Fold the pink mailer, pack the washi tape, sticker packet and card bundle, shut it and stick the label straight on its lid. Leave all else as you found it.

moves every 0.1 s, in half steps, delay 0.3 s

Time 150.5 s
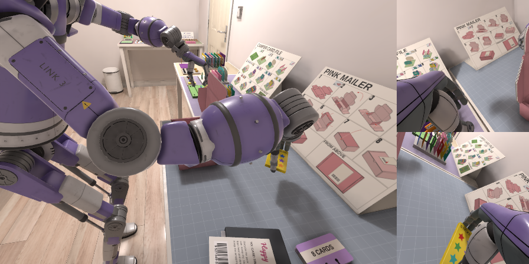C534 R554586347512599500539495592085t515497625i521597625m504597625r487591622e470544298 L503569450509596475400509498032t515477625i521430625m504430625r487429622e412518503

R407490447512484509500
R404494451512484505500
R402496461512484497500
R401500487509484488500
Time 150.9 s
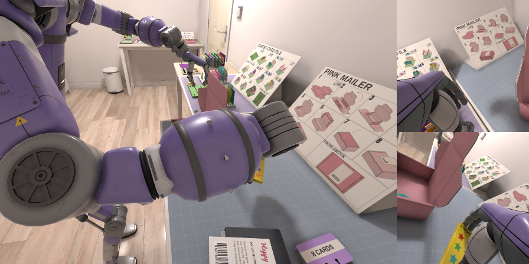C534 R533584336505599510528489595085t515497625i521597625m504597625r487591622e456542282 L503570450509596475400509498032t515477625i521430625m504430625r487429622e412518503

R411502517505484482500
R437502557499486486500
R463502590492488492500
R481500603490488495500
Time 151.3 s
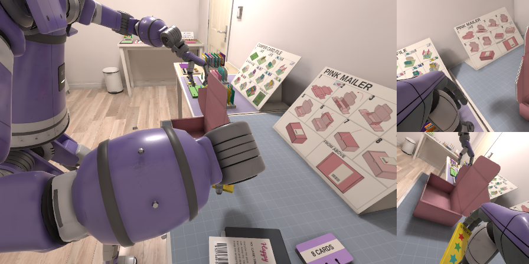C534 R512583331509598517516482597085t515497625i521597625m504597625r487591622e437539271 L503569450509596475400509498032t515477625i521430625m504430625r487429622e412518503

R480498605490488495500
R480498605490490495500
R480498605492490496500
R481498605492490496500
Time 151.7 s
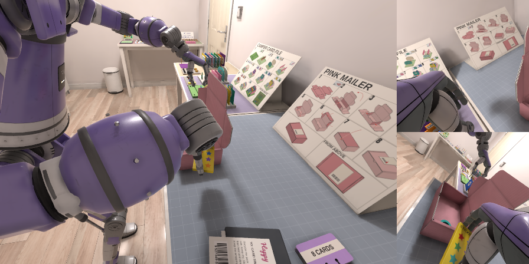C534 R504584350514598512505487599085t515497625i521597625m504597625r487591622e443543276 L504570450509596475400509498032t515477625i521430625m504430625r487429622e412518503

R480500607490490495500
R478498607490488493500
R481498597492490494500
R489498562494494498500t502512501i499489501m500496500
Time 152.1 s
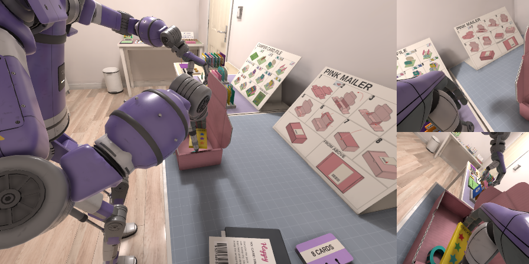C534 R500583374517598506497494600085t515497625i521597625m504597625r487591622e454553292 L503569450509596475400509498032t515477625i521430625m504430625r487429622e412518503

R495500520498498500500
hold
hold
R500540498
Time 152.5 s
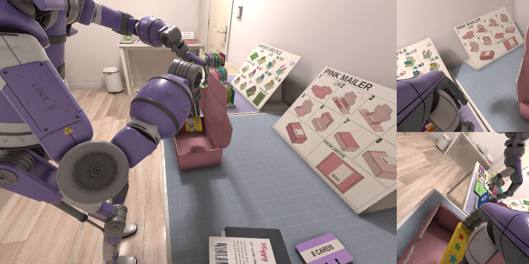C534 R497583390520598501491501600085t516497625i520596625m504597625r487591622e460557304 L503570450509596475400509498032t515477625i521430625m504430625r487429622e412518503

R500580500e466522500
R500588500t499513501i500490501
R500570498
R500554498
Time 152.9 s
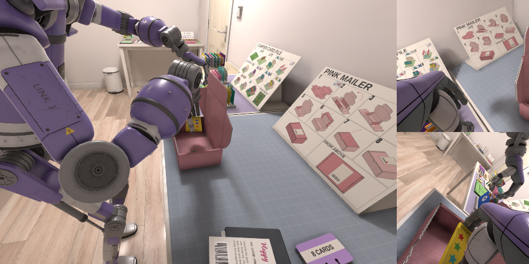C534 R497589390520598501491500600085t517497625i520596625m504597625r487591622e456559304 L503570450509596475400509498032t515477625i521430625m504430625r487429622e412518503

R500538500
R500520500
hold
hold
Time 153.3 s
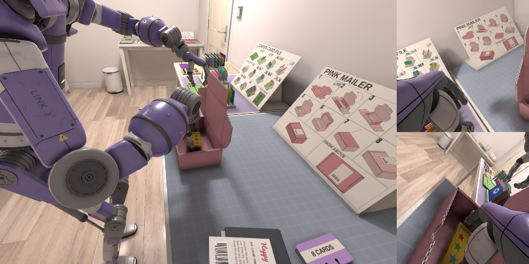C534 R497603390520598502491500600085t516497624i520596625m504597625r487591622e452562304 L503570450509596475400509498032t515477625i521430625m504430625r487429622e412518503

hold
Rt500509501i501493501m500498500
Rt500503500i500498500m500499500
Rt500499500i500501500m500501500r500501500
Rt500499500i500501500r500502500
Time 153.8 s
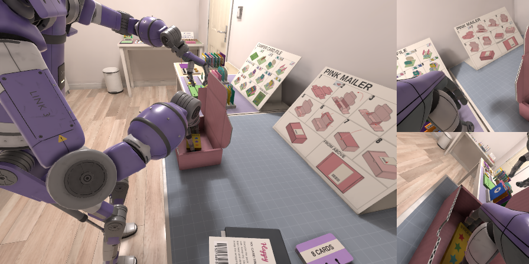C534 R497604390520598503491499600085t515497624i520596625m503597625r487591622e452562304 L503570450509596475400509498032t515477625i521430625m504430625r487429622e412518503

Rt500499500i500502500m500502500r500503500
R500506500t500499500i500503500m500503500r500503500
Rt500496500i500508500m500506500r500507500
Rt501495499i502504501r500509500
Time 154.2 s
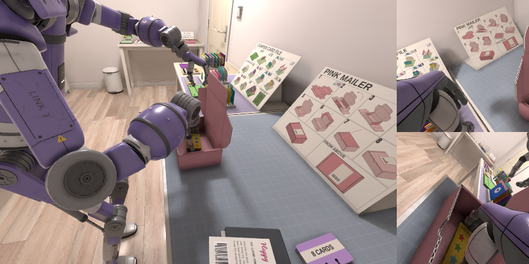C534 R497604390520598503491499600089t515494624i519597625m503598625r487593622e452562304 L503570450509596475400509498032t515477625i521430625m504430625r487429622e412518503

Rt501495499i502502500r500508500
Ri503501500m501503500
hold
hold
